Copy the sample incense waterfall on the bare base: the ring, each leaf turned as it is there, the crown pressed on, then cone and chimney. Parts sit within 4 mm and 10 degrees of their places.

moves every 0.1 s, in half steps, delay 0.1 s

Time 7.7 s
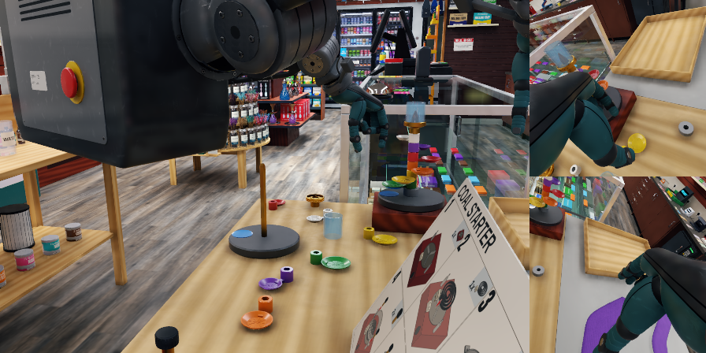C514 R594520413499600500570501571096t515488623i521606624m504606625r487607622e536428327 L559545501509598483415499447035t515488624i515419625m506456575r490460566e450503535

L551590466490514493500e528546470
L551592466488514493500e529546466
L551592466488516493500
L551592466488514493500
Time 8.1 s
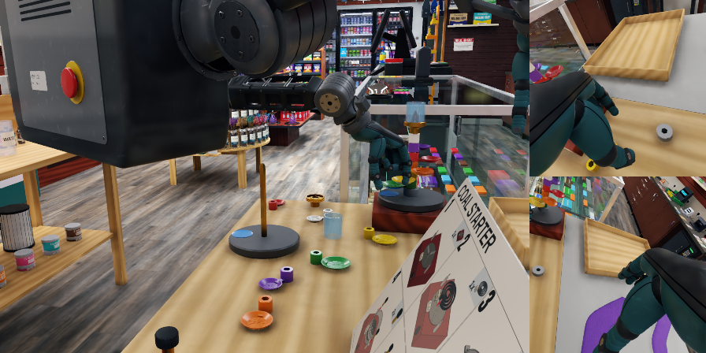C514 R594520413499600500570501571096t515488623i521606624m504606625r487607622e536428327 L569564493511596475410499457036t515488624i515418625m506456575r490460566e456512528

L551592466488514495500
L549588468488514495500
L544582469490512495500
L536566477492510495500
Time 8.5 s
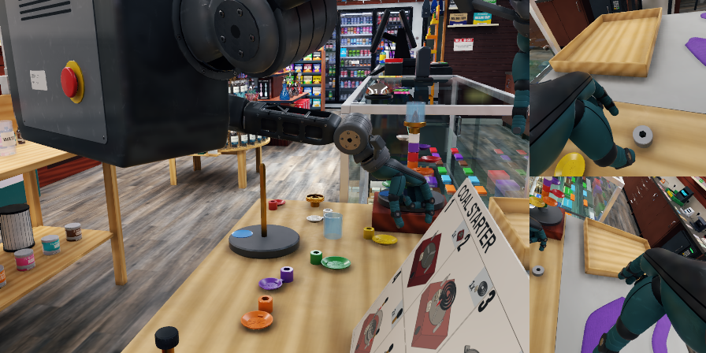C514 R594520413499600500570501571096t515488623i521606624m504606625r487607622e536428327 L579583486511593466406499466036t515488624i515418625m506456575r490460566e463521518

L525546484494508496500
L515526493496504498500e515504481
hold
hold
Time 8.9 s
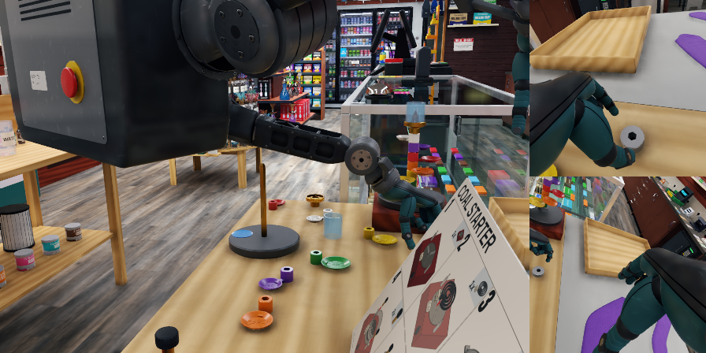C514 R594520413499600500570501571096t515488623i521606624m504606625r487607622e536428327 L584591482511592462404499471036t515488624i515418625m506456575r490460566e469525510

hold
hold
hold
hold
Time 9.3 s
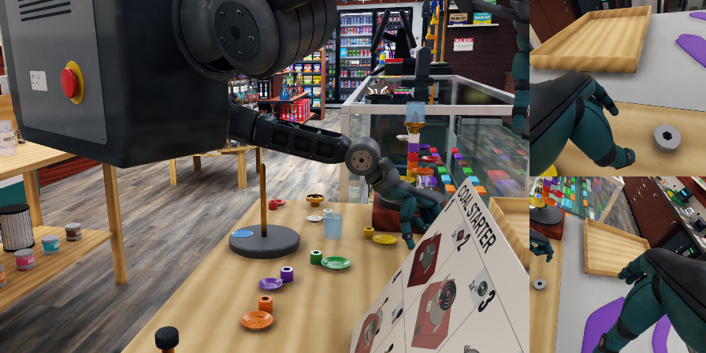C514 R594520413499600500570501571096t515488623i521606624m504606625r487607622e536428327 L584591482511592462404499471036t515488624i515418625m506456575r490460566e469525510

L499500486500496500500
L498500470500492500500
L496500450500488500500
L494500441502486500500
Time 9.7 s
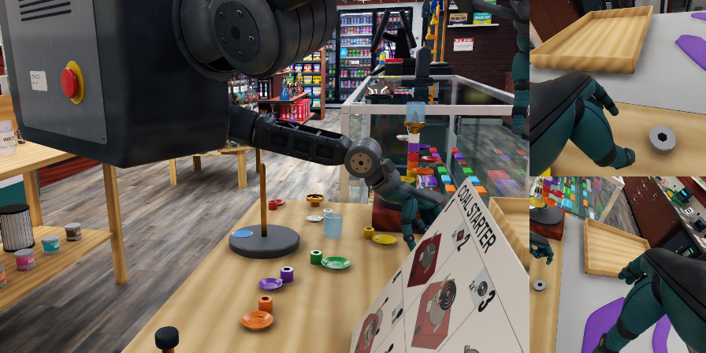C514 R594520413499600500570501571096t515488623i521606624m504606625r487607622e536428327 L584591478512592462405499467036t515488624i515418625m506456575r490460566e469525509

L496500448502488498500
L497498462500492498500
L497500482
L498500494500498500500
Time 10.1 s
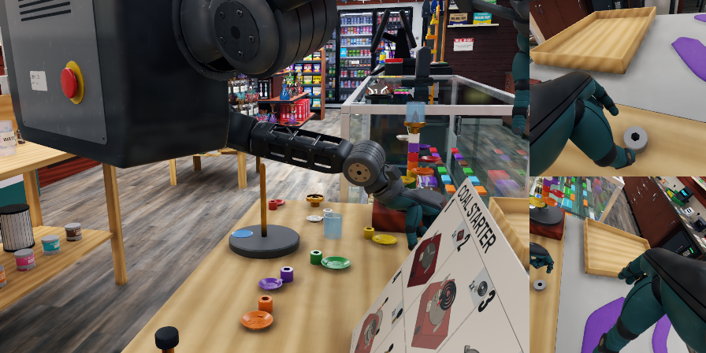C514 R594520413499600500570501571096t515488623i521606624m504606625r487607622e536428327 L583591468516592464408500460036t515488624i515418625m506456575r490460566e468529507

hold
hold
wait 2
L502512494
L505526490t500498500i500501500
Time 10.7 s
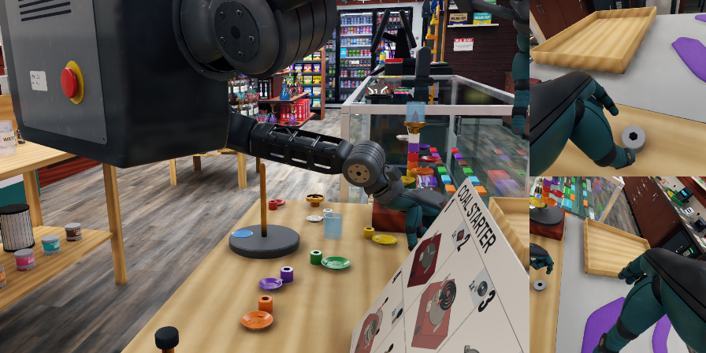C514 R594520413499600500570501571096t515488623i521606624m504606625r487607622e536428327 L583591468516592464408500460036t515488624i515418625m506456575r490460566e468529506

L505534486500502502500t500493500i500506500m500500499r500500499
L505534486t500499500i500501500
L507528488t500495500i500504500
L505522490t500502500i500499500
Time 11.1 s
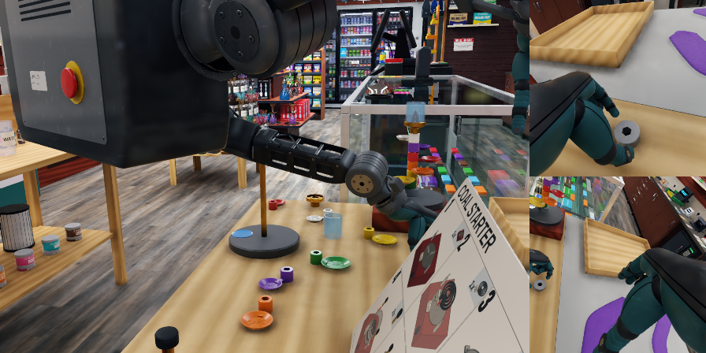C514 R594520413499600500570501571096t515488623i521606624m504606625r487607622e536428327 L583597466515592464408500461030t515484624i515422625m506456574r490460566e470531502

L502512494r500500501
Lm500500501
hold
Lt500494500i500506500
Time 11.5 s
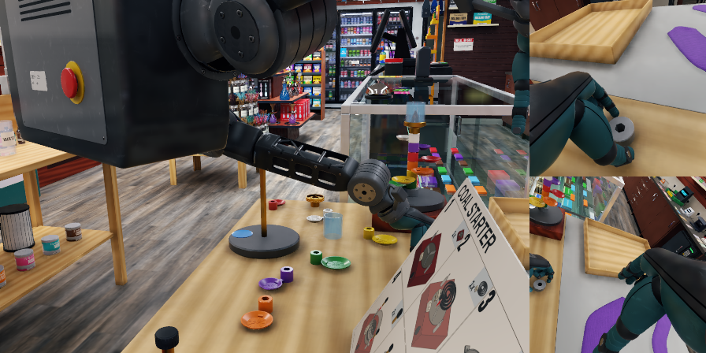C514 R594520413499600500570501571096t515488623i521606624m504606625r487607622e536428327 L584600465515592464408500461032t515486624i515421625m506456574r490460566e471532500

Lt500488500i500512500
Lt500488500i500512500
Lt500499500i500501500
Lt501496499i501504499m500500498r500500498
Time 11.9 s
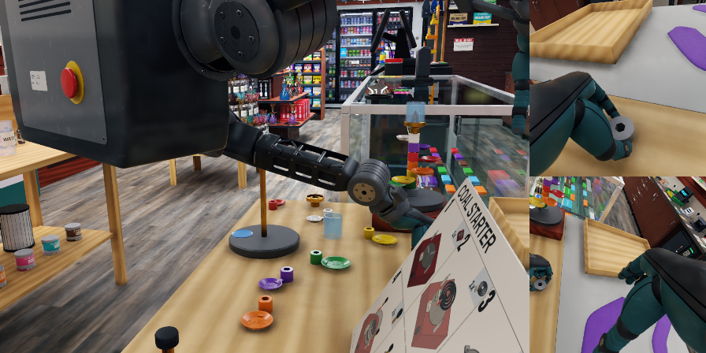C514 R594520413499600500570501571096t515488623i521606624m504606625r487607622e536428327 L584600465515592464408500461020t515478624i515429625m506456575r490460566e471532500

Lt501491498i501509498m500500497r500500497
L500498500t501488497i501512497m500500497r500500497
L500482500m500500497r500500497e499490512
L496460502t501486497i502513497m500500497r500500497e496484526
L485432511m500500497r500500497e485478545
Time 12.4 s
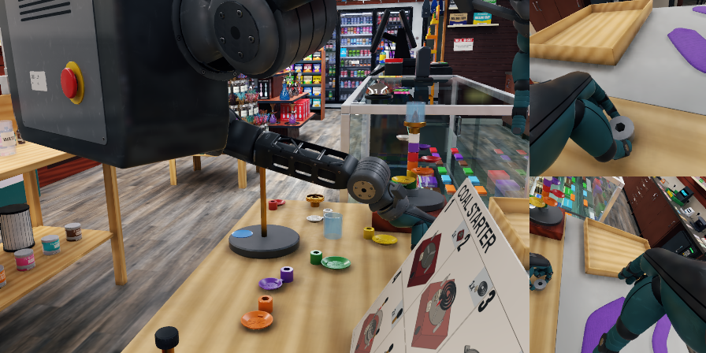C514 R594520413499600500570501571096t515488623i521606624m504606625r487607622e536428327 L584598465515592464408500461018t515476624i515431625m506456571r490460562e471532500

L471414518500502500500m500500497r500500497e471472560
L454406527500506500500m500500497r500499497
L446404530
L441404534500506500500t501487497m500500497r500499498
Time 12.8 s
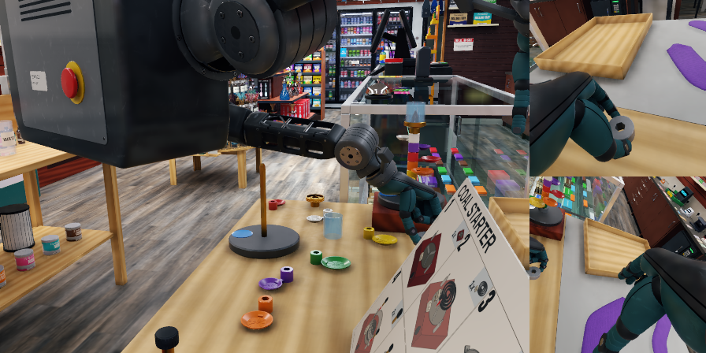C514 R594520413499600500570500571096t515488623i521606624m504606625r487607622e536428327 L577580469515592464407500462017t515476624i516431625m506456567r490459559e466526512

L439404534498508502500e451458564
L439406534498508502500e451452561
L439406536500508502500m500499498r500499499e448452556
L433414537500508502500e440458552
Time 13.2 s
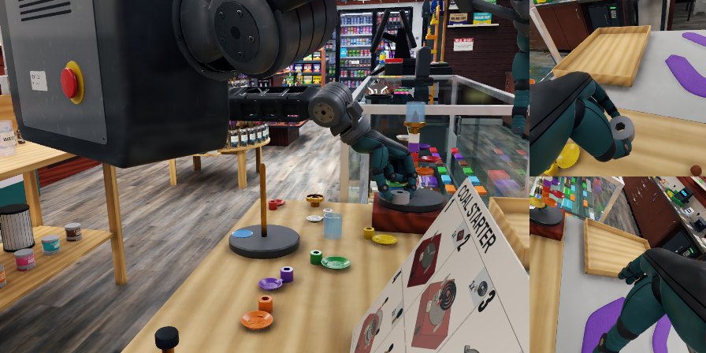C514 R594520413499600500570500571096t515488623i521606624m504606625r487607622e536428327 L565560476513592463406500466017t515476624i516431625m506456564r490459557e455518526

L425424542500508502500e428462549
L414444548500508502500r500499499e414468546
L408460553498506500500e401472541
L401480557498506502500
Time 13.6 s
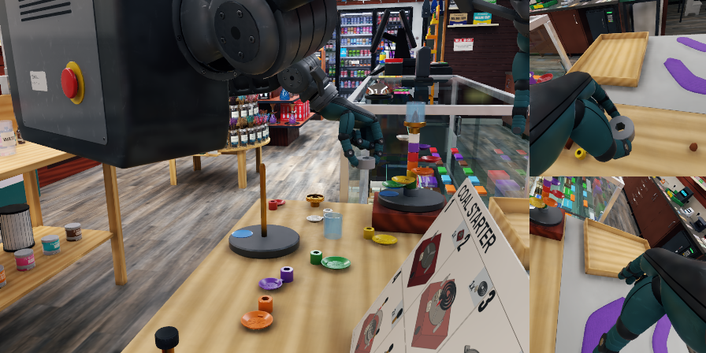C514 R594520413499600500570500571096t515488623i521606624m504606625r487607622e536429327 L546545486511592462404500471018t515476624i516431625m506455563r490457556e436509538

R500500500 L399492559498508502500
L397500556500508502500
L397504556500506500500
L397502556498506500500
